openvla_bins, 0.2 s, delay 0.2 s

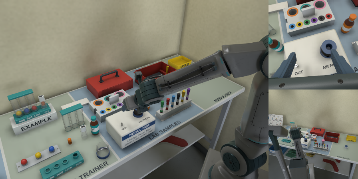R -6 71 869, -28 29 92, 91 -21 34, 72. Camera 736, 1 -82 -57

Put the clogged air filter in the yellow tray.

135 127 131 135 128 131 167
